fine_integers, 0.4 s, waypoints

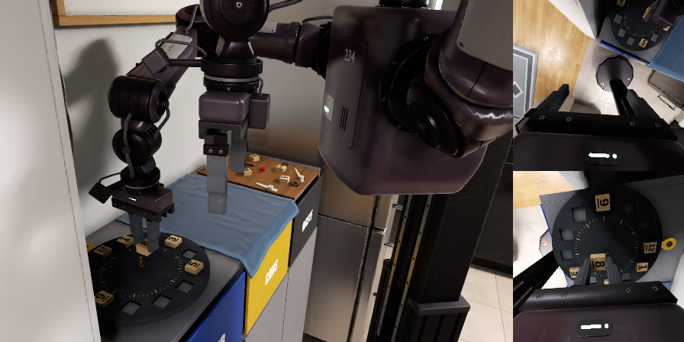R 471 -48 111, 0 0 -100, 82 -57 0, 27. L 328 161 341, 0 0 -100, -28 -96 0, 110. Base. Camera 365 605 553, -14 -90 -40, -99 14 5
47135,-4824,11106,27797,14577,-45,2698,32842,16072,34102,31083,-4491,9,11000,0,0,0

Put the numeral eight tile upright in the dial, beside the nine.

49160,3651,9573,27645,14905,-68,1697,32866,16151,34147,31065,-4491,26,11000,4,10,3
